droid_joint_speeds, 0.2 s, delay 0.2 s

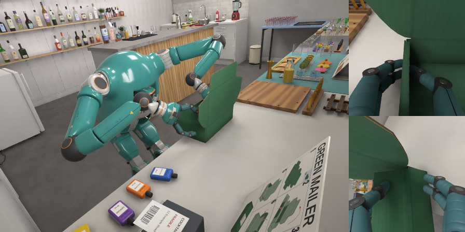R joints 64 62 -22 129 63 -62 173, 534 -86 890, 53 62 -57, -1 -67 -74, 65, tips 0 -42 146, 12 40 146, -12 40 146. L joints 124 69 -107 139 -152 81 21, 538 164 837, 80 3 -60, 0 -100 -5, 5, tips 0 10 144, 12 -12 146, -12 -11 145. Torso joints 342. Base. Camera 980 -674 1326, -61 64 -47, 76 64 -11

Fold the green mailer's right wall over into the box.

[0.07, -0.17, -0.05, -0.02, -0.20, -0.21, -0.03, 0.47, 0.000, 0.005, -0.004, 0.000, 0.000, 0.000, 0.000, 0.000, 0.000, 0.00, 0.00, 0.00, 0.00, 0.00, -0.01, 0.00, 1.00, 0.000, 0.000, 0.000, 0.000, 0.000, 0.000, 0.000, 0.000, 0.000, -0.001, 0.000, 0.000, 0.00]
